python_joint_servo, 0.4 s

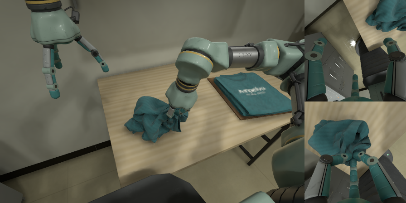R joints 101 57 -89 135 -127 110 42, 401 -242 163, 22 0 -98, -98 0 -22, 6, tips 0 -17 143, 8 -3 147, -7 -2 146. L joints 123 13 -98 77 -100 120 -67, 496 32 336, 0 0 -100, 0 -100 0, 142, tips 0 82 147, 71 -41 147, -71 -41 147. Torso joints 307. Base. Head -22 42. Camera 103 -34 548, 68 -28 -68, -38 -92 0
right.servo_j([1.758, 0.995, -1.545, 2.358, -2.212, 1.925, 0.740])
right.gripper.move(0.006)
right.move_thumb(0.000, -0.017, 0.143)
right.move_index(0.008, -0.003, 0.147)
right.move_middle(-0.007, -0.002, 0.146)
left.servo_j([2.144, 0.221, -1.706, 1.340, -1.742, 2.094, -1.168])
left.gripper.move(0.142)
left.move_thumb(0.000, 0.082, 0.147)
left.move_index(0.071, -0.041, 0.147)
left.move_middle(-0.071, -0.041, 0.147)
torso.move(0.307)
base.move(0.000, 0.000, 0.000)
head.move(-0.391, 0.741)

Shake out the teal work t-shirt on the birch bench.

right.servo_j([1.916, 0.960, -1.487, 2.296, -2.188, 2.004, 0.671])
right.gripper.move(0.040)
right.move_thumb(0.000, 0.006, 0.129)
right.move_index(-0.035, -0.020, 0.105)
right.move_middle(0.032, -0.019, 0.107)
